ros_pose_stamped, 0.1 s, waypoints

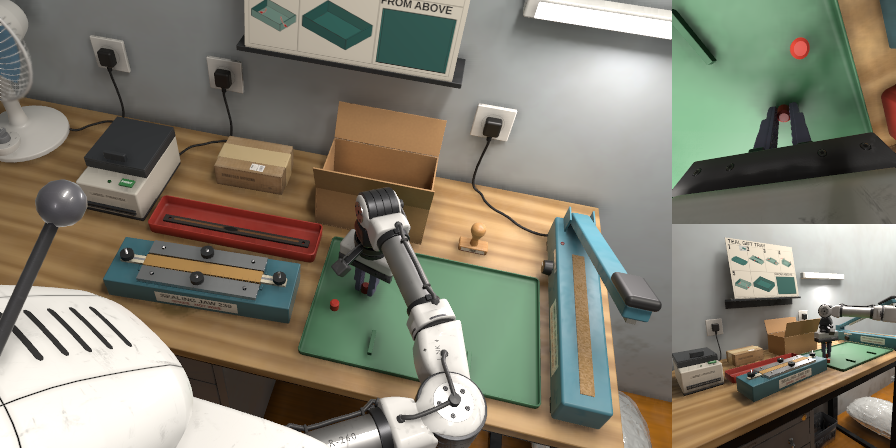R 739 -146 18, -1 0 -100, 27 96 0, 17. Base. Camera 58 -219 945, 66 14 -74, 26 -97 5
pose: {position: {x: 0.7392, y: -0.1463, z: 0.0183}, orientation: {x: -0.139, y: -0.990, z: -0.001, w: 0.006}}
gripper: {position: 0.0168}
base: {forward: 0.0000, left: 0.0000, turn_left: 0.000}

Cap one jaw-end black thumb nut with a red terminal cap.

pose: {position: {x: 0.7393, y: -0.1458, z: 0.0383}, orientation: {x: -0.134, y: -0.991, z: 0.001, w: 0.001}}
gripper: {position: 0.0100}
base: {forward: 0.0002, left: 0.0000, turn_left: 0.000}
